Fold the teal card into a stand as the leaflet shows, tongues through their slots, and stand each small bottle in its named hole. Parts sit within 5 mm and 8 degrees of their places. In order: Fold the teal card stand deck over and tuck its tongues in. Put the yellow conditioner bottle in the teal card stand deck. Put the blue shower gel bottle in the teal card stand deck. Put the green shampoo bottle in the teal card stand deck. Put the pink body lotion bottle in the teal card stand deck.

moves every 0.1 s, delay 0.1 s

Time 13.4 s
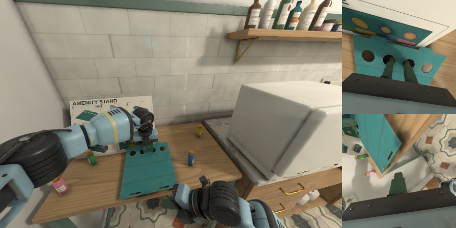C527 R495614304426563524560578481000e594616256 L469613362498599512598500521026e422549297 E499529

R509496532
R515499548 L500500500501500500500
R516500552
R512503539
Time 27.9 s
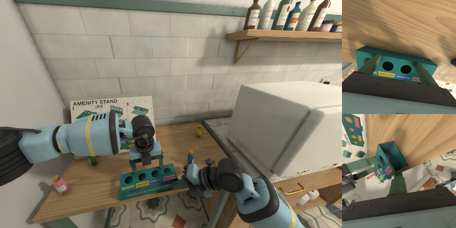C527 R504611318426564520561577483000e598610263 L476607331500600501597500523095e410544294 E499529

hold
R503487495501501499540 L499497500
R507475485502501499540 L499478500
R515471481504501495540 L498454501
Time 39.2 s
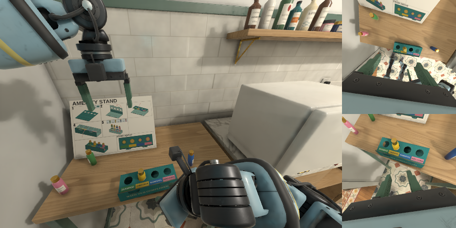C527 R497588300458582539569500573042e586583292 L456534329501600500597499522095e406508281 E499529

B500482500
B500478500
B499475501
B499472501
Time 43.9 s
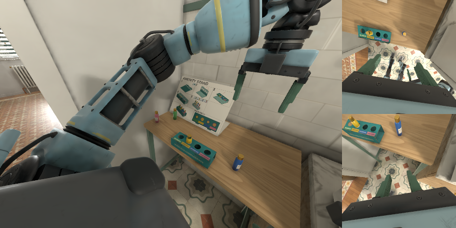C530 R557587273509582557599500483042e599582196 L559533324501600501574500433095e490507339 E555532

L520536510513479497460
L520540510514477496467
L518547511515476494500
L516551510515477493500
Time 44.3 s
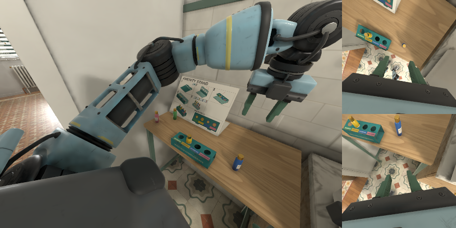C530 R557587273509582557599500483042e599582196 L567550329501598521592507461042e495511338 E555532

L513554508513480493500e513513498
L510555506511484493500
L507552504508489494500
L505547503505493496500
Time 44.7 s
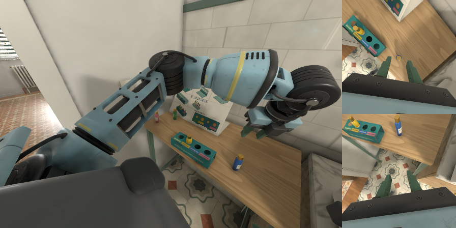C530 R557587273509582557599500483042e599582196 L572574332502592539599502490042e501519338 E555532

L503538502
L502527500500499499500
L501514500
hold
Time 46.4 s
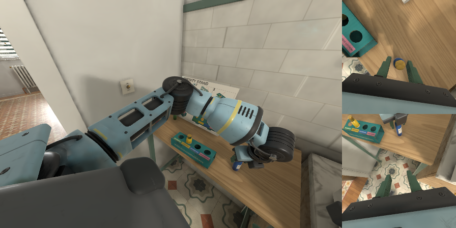C530 R557587273509582557599500483042e599582196 L573605333503591542600500494042e505533340 E555532

hold
hold
hold
L500497501
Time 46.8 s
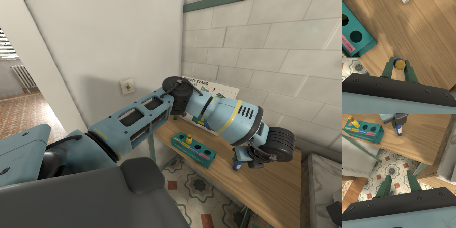C530 R557587273509582557599500483042e599582196 L573605333503591542600500494027e505533340 E555532

L499482501500500501494
Re500500500 L496466502500499500500e494479500
L489460505500497500500
L480464511500496500500
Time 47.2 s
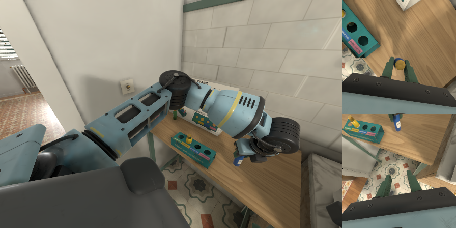C530 R557587273509582557599501484042e599582196 L570593334502591542600500496027e501526340 E555532

L468476518500494500500
L458487523500492501500
L454495526501492501500
L453499527501492500500
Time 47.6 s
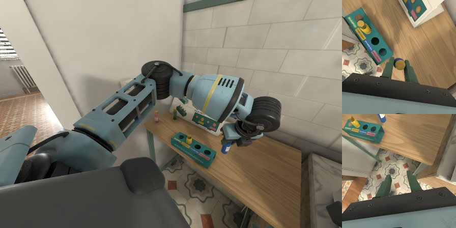C530 R557587273509582557599501484042e599582196 L553586343497591542600500506027e486522348 E555532

L456501525500492500500
L462503521500494501500e464501511
L471505516500496501500
L479505512500497500500
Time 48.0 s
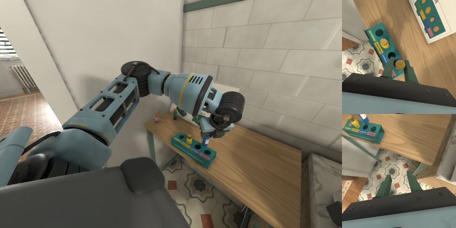C530 R557587273509582557599501484042e599582196 L537587352493591542599500515027e470524353 E555532

L488504506
hold
L500500500
hold
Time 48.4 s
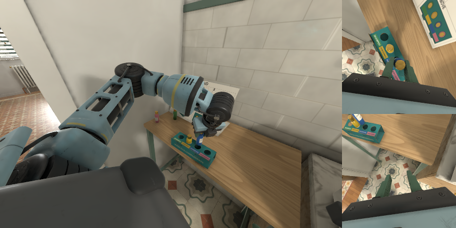C530 R557587273509582557599501483042e599582196 L534588353493591542599500517027e466525354 E555532

L500501500
L499506500
L498511500
L499514500501500500500
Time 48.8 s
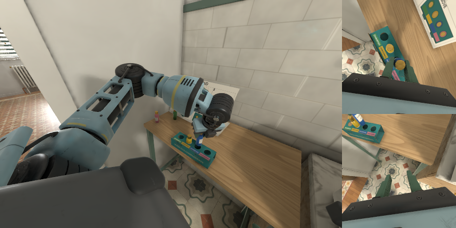C530 R557587273509582557599500483042e599582196 L533591353493591542599500517027e466526354 E555532

L500515500
L500517500
L500519500
L500518500
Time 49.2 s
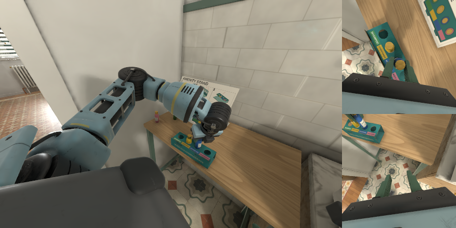C530 R557587273509582557599500483042e599582196 L533598353493590542599500517027e468529355 E555532

L500516500
L500513500
L500511500e502502500
Le503499499
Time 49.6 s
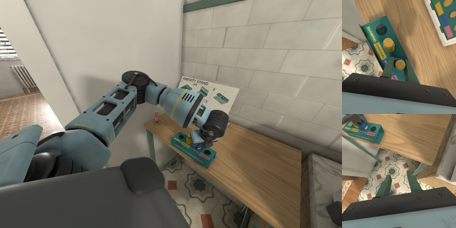C530 R557587273509582557599500483042e599582196 L533604353493590542599500517027e469532355 E555532

L500501500
hold
hold
L500501500500500500515
hold
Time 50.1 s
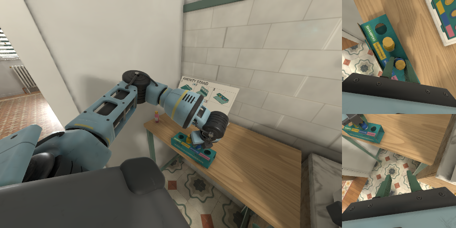C530 R557587273509582557599500484042e599582196 L533604353493590542599500517027e469531355 E555532

L500500500
hold
L500489501500499500500
L499470502
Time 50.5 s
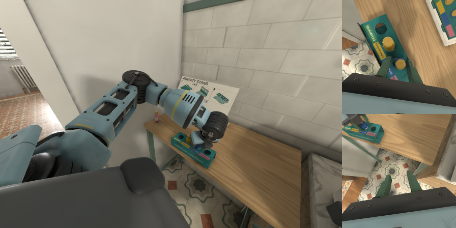C530 R557587273509582557599501483042e599582196 L533604353493590542599500517042e469531355 E555532

L497461508500498500500
L493466518500497500500
L489478534500495500500
L484490550499494501500e478499502
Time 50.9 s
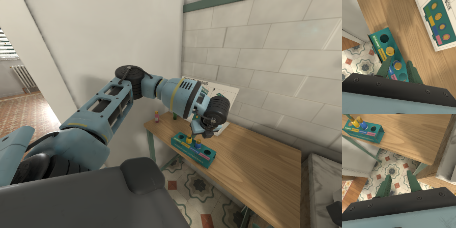C530 R557587273509582557599501483042e599582196 L531590359491590542598500521042e462527355 E555532

L481498558499493501500
L480501560500493500500
L480501560501493500500
L480501561501493500500
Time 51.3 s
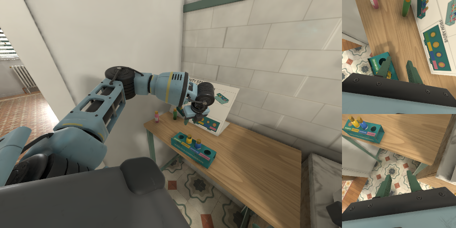C530 R557587273509582557599501483042e599582196 L523589385486591540595501531042e454529356 E555532

L480501560500493500500
L480501560500493500500e504502500
L482501558501494500500
L484501553501494500500
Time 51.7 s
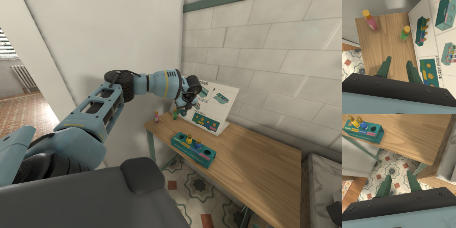C530 R557587273509582557599500483042e599582196 L513589411482591538591501541042e456531356 E555532

L486502545501495500500
L490501535501496500500
L494500522
L498500509
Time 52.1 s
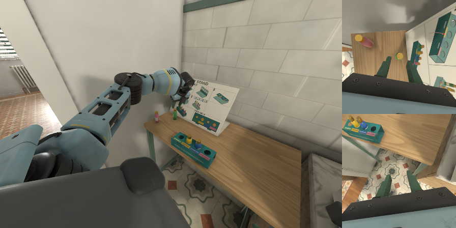C530 R557587273509582557599500483042e599582196 L507589429479591537588501548042e464534356 E555532

hold
hold
L499512502500500499500
L498525504
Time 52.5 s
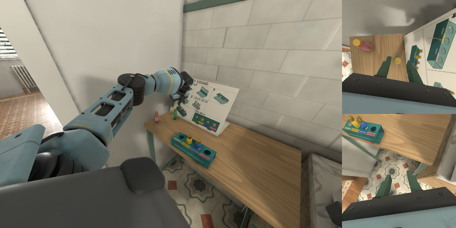C530 R557587273509582557599500483042e599582196 L507590431480590537588500547042e464535357 E555532

L498530503
L500527501
L501522499
L501517499
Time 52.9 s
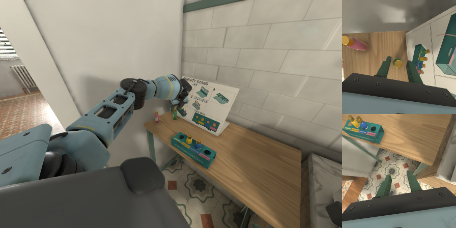C530 R557587273509582557599500483042e599582196 L506602431480591537588500548042e465540357 E555532

L500509500
L500503500
L500500500
hold
L500500500500499500480
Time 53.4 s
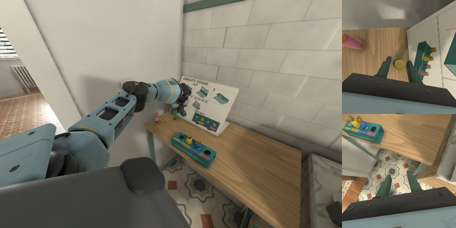C530 R557587273509582557599500483042e599582196 L506605431480591537588500548042e465541357 E555532

hold
L500500500500500500500
hold
L500497500
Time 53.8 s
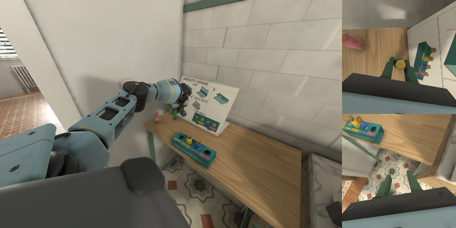C530 R557587273509582557599500483042e599582196 L506605431480591537588500548027e465541357 E555532

L500480499500500500494
L500463495500501500500
L501459485500502500500
L503465474500502500500e479479498
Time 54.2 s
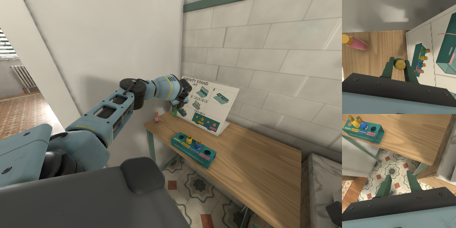C530 R557587273509582557599501484042e599582196 L506595430480591537588500547027e460535357 E555532

L504477460500503500500
L505489449500504501500
L506496444500504501500
L507500442499504500500
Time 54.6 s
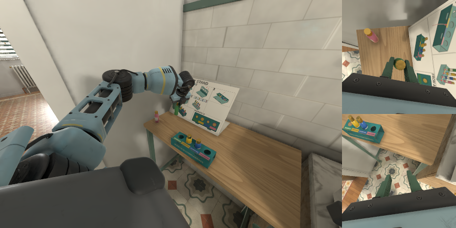C530 R557587273509582557599500484042e599582196 L509586411482590539591500542027e449530356 E555532

L507501442499504500500
L506501442499504500500e494497499
L506503446499503500500e497496499
L506505452499503500500e502495499
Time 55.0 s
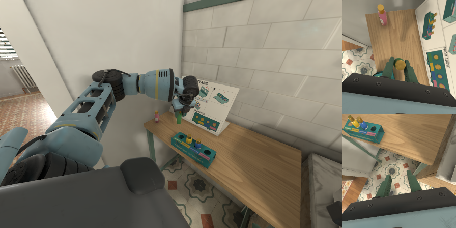C530 R557587273509582557599500484042e599582196 L512586385485590540593499536027e445530356 E555532

L504507462e504498500
L503506473499502500500
L502505485
hold
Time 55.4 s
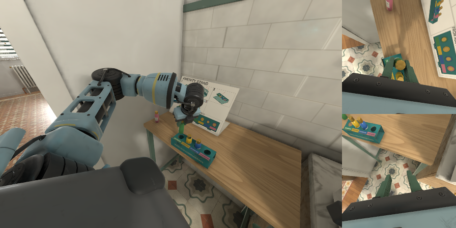C530 R557587273509582557599501484042e599582196 L513588371487591540594499533027e446529356 E555532

hold
hold
L500505499501500501500
L500510498
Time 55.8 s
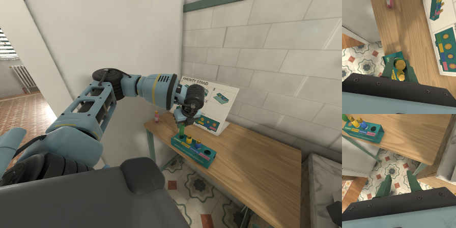C530 R557587273509582557599500483042e599582196 L514589370486591540594500533027e446529356 E555532

L501514498
L501515500
L500517500
L499518500
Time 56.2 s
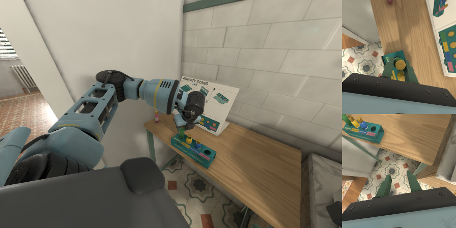C530 R557587273509582557599500483042e599582196 L514596370486590540594500533027e448532356 E555532

L500518500
L500516500
L500514500
L500510500
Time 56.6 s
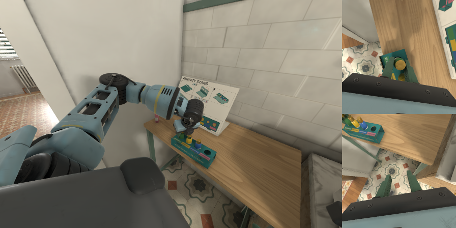C530 R557587273509582557599500483042e599582196 L514603370486590540594500533027e448534357 E555532

L500505500
hold
L500500500
hold
L500500500500500500515
hold
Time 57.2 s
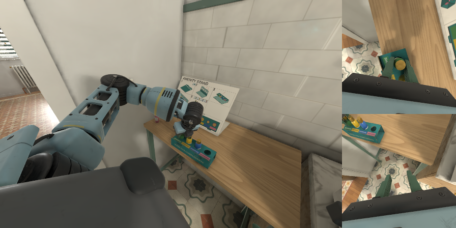C530 R557587273509582557599500483042e599582196 L514605370486590540594500533027e449535357 E555532

hold
hold
L500497500
L500481500500499500500
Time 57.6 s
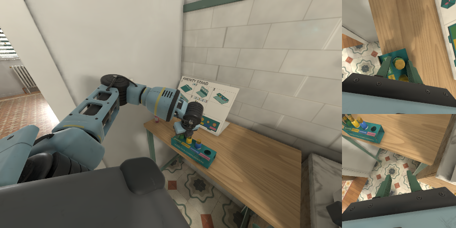C530 R557587273509582557599500483042e599582196 L514605370486590540594500533042e449535357 E555532

L498464502e495485497
L492463509500498500500
L484471519500496500500
L475484533500494501500
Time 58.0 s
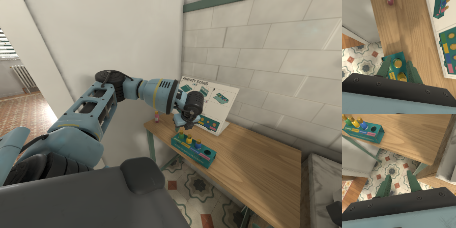C530 R557587273509582557599501483042e599582196 L511591373485590540594500535042e443531356 E555532

L468494544500493501500
L463500549500492500500
L462500549500492500500
L463500549500492500500
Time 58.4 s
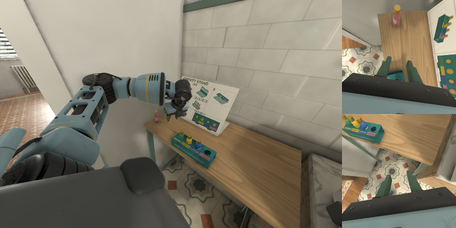C530 R557587273509582557599501484042e599582196 L497589392480591538589500545042e433535354 E555532

L464501549501493500500e489503497
L466501545501493500500
L469500540501494500500
L476501532500495500500
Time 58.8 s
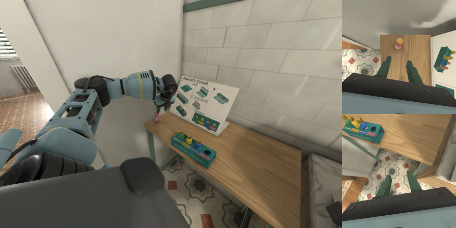C530 R557587273509582557599500483042e599582196 L481589412477591535584500555042e429536353 E555532

L483500524500496500500
L492499513
hold
hold
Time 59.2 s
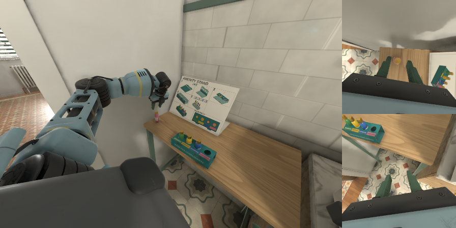C530 R557587273509582557599500483042e599582196 L475589420475591534581500559042e430537353 E555532

hold
hold
L499513501
L498525502
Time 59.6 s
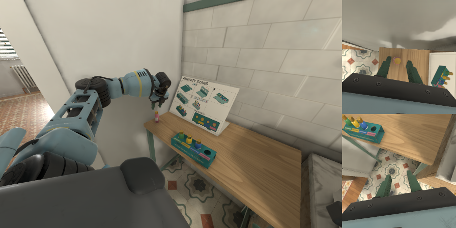C530 R557587273509582557599500483042e599582196 L475591421475591534581500559042e430537354 E555532

L498530501
L500528500
L500523500
L500517500
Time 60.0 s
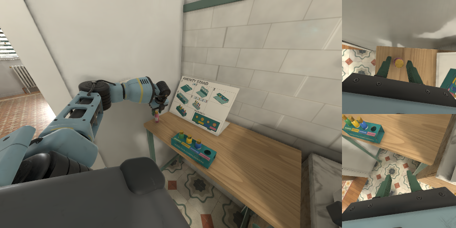C530 R557587273509582557599500483042e599582196 L474603421475591534581500559042e430540354 E555532

L500509500
hold
hold
L500500500500500500480
hold
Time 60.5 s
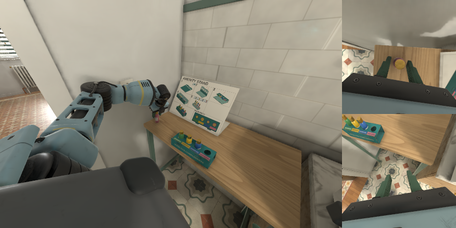C530 R557587273509582557599500483042e599582196 L474605421475591534581500559042e431541354 E555532

hold
hold
L500496500
L500478500500501500494e498493498
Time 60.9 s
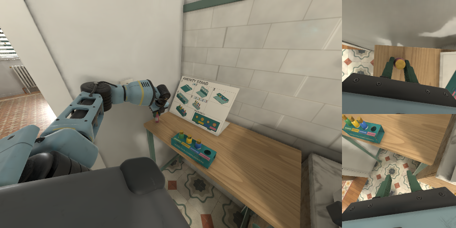C530 R557587273509582557599500483042e599582196 L474605421475591534581500559027e430540354 E555532

L500458500e496488497
L502446497500501500500
L505444493500502501500
L514453485500504501500
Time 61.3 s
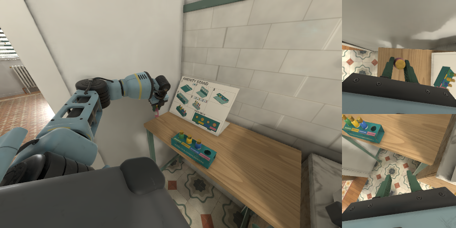C530 R557587273509582557599501483042e599582196 L475587420476591535582500557027e429536353 E555532

L523466475500506501500
L532482464500507500500
L538493457500508500500e508492501
L541499454499509500500e513490502
